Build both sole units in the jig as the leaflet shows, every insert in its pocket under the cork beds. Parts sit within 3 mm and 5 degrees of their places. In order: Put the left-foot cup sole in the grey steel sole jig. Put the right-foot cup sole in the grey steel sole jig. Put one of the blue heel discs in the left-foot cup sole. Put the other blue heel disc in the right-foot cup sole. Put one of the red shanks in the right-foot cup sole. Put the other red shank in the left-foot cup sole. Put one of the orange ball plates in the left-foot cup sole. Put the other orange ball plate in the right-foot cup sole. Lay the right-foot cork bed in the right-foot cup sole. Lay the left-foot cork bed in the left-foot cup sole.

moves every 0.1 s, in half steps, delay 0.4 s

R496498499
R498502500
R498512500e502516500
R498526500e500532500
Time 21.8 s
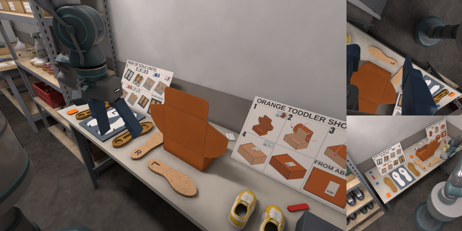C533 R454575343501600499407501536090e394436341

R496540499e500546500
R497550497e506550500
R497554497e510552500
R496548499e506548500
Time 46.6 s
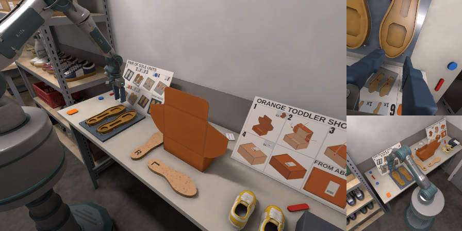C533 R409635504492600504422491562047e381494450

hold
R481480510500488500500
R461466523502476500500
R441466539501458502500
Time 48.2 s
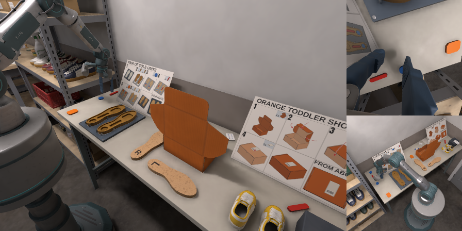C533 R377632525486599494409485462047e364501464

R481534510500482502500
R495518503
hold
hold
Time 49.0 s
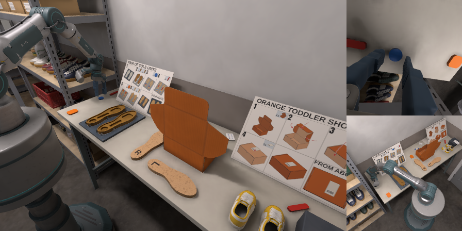C533 R362645535489598485442481421047e355517474

R503496497
hold
hold
hold
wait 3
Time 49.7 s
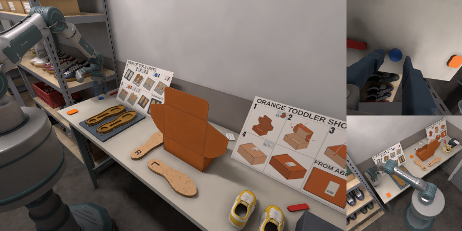C533 R362644535489598485441481421047e355517474

R501508496
R501518494
R500522494
R499518496
R499514498
R500510498
R500506498
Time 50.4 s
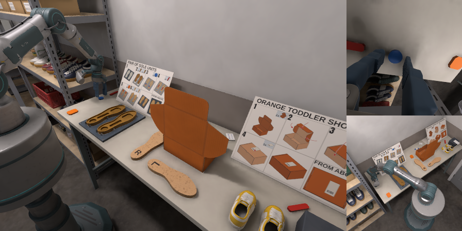C533 R362647535489598485441481421047e355518475

R502504499
R504502501
R503500503
hold
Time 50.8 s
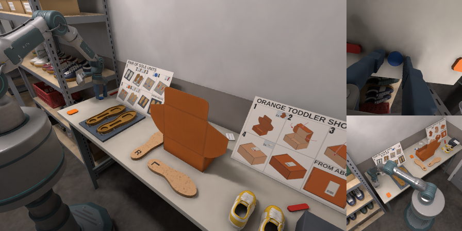C533 R362650535489598485441481421047e355521476

R502498499
hold
R500498498502498500484
hold
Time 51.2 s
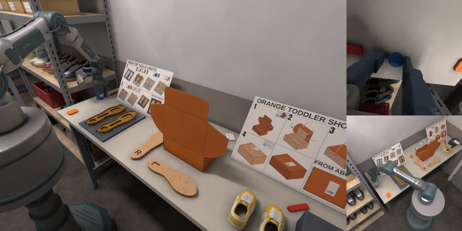C533 R363651535489598485441481421047e356522476

R500498498500500500500
hold
hold
hold
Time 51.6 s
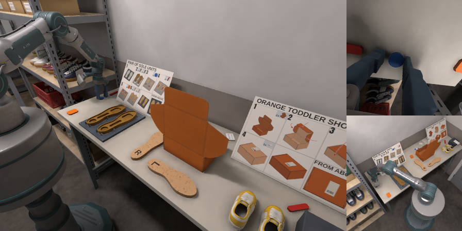C533 R363651535489598486442482421046e356522476

R499498496500500500493
R499498496500500500504
hold
R500498498
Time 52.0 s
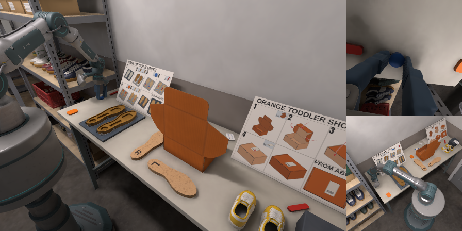C533 R363651536489598485442482421036e356522476

hold
hold
hold
R500484498
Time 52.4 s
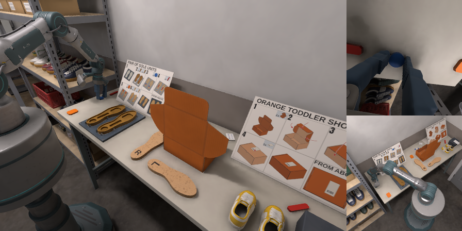C533 R363651535489598485442482421036e356522476

R501468496
R502450482
R507440463
R513438431
R520444404500502500500
R524456380
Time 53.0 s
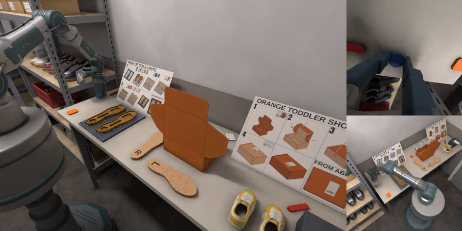C533 R363648535489598485442482421036e356520475

R526464368498502500500
R527476365498502501500
R528482363
R526492362498504500500
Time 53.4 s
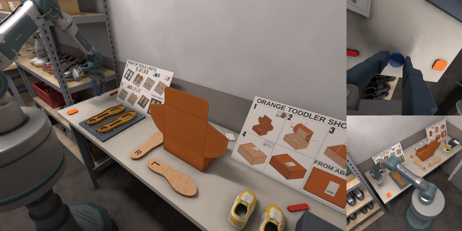C533 R366636521489599487441483421036e357504468

R526496362
R526506362
R527512367496502499500
R523524382
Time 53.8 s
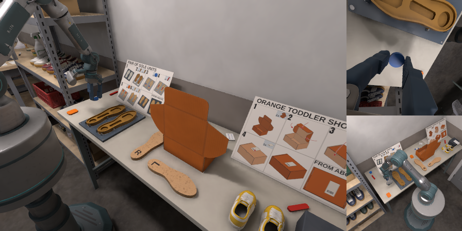C533 R372632494488598487440482422036e361489455

R518530401498502500500
R510534434
R505530464
R501518486
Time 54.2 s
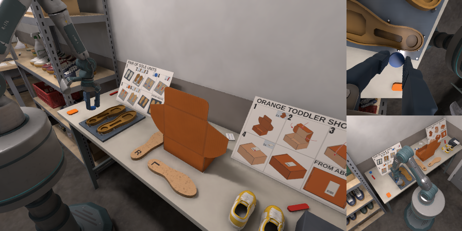C533 R377634467488598487438482423036e368481445

hold
hold
hold
hold
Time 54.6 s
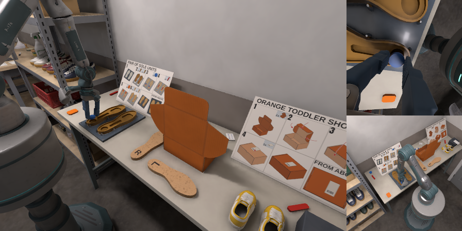C533 R380640455488598486438482424036e375483444

hold
R498498500
hold
R498500501
hold
R498498500
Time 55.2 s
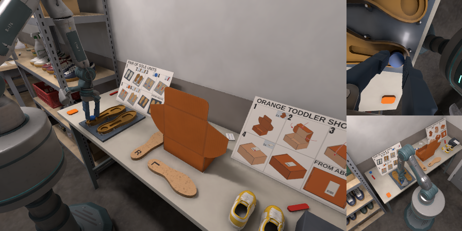C533 R380640455488598486438482424036e375484444

hold
hold
hold
hold
hold
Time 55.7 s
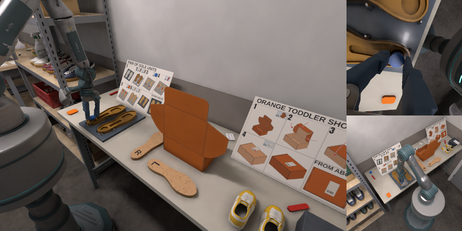C533 R380641455488598486438482424036e375484444

R499506496498500501500
R500512494495500503500
R499516496
R499512498
R497508497
R499506498
R498504500
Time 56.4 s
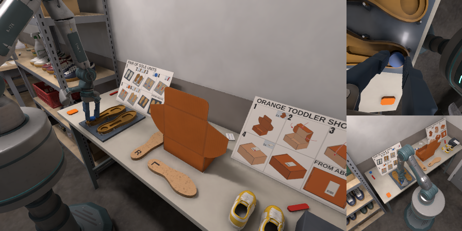C533 R380642455487598484438480424036e376486445

R498504500
hold
R499502498500500502510
R499500498500500502508
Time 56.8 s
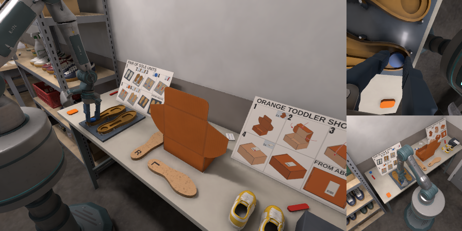C533 R380644454487598484438479424036e377488447

hold
R500502500
hold
R497500495
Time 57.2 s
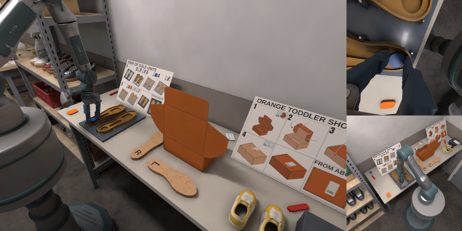C533 R380645455487598484438480424036e377488447

R495498495498500501500
hold
hold
hold
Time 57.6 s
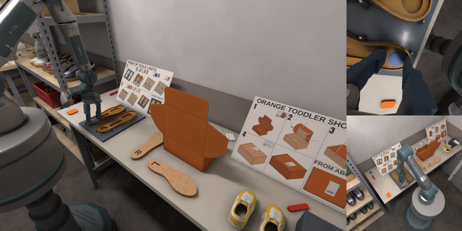C533 R380645455487598485438480424043e377488447

R497486495
R494472499
R482458514500498498500
R469452535501494496460
R470452571501488488460
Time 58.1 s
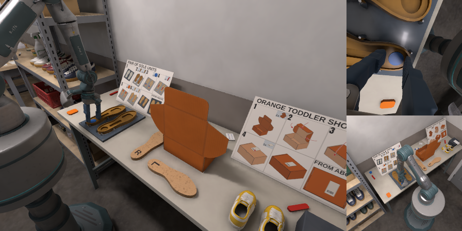C533 R380645454487598484438479424044e377488447

R483454603502482482460
R502462626503476478478
R516470634506474475500
R526480634509472471500
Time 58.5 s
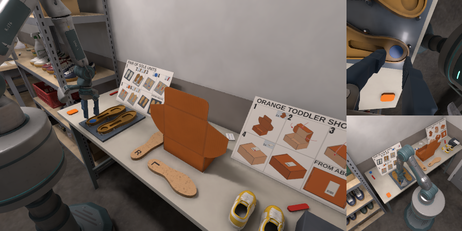C533 R377638457488598484439480423042e371482445

R531486633512470470500
R535490634514470470500
R539494633515472471500
R543498634518472469500
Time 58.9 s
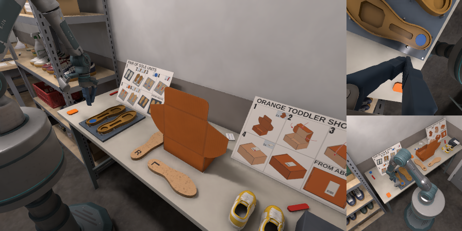C533 R376630481505599486450490414000e358481449

R545504633520472470500
R547508633521474472500
R546512629520476476500
R544516620519480480500
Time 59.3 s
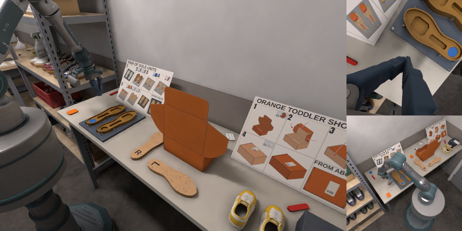C533 R381628506524597495465504406000e353488457

R543522610517482482500
R540532596516486485500
R535540583513488489500
R525540556
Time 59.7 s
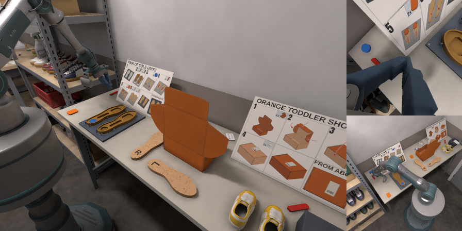C533 R390630537543589515487522403000e352499465

R514534528505496497500
R506518508
R502506499
hold
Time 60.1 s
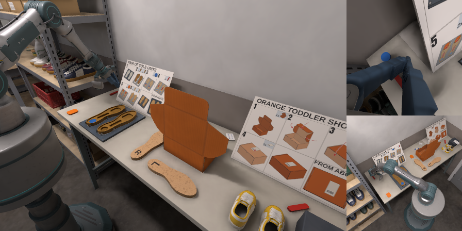C533 R397635556549583527498531405000e353514473

hold
hold
R501498496
R503498495
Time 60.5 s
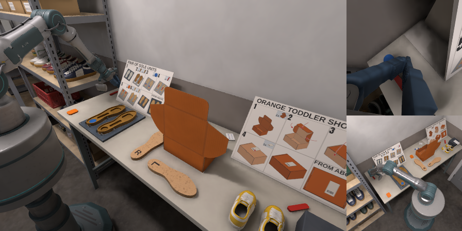C533 R399641562550581530501534406000e354520476

hold
hold
hold
hold
hold
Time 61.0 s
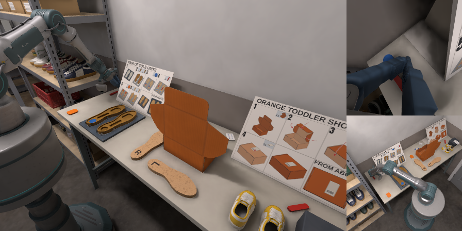C533 R399641562549581530502534406000e354520476

hold
R500506527
R498514557
R500520566
R505516553
R508510533502500500500
R505508520
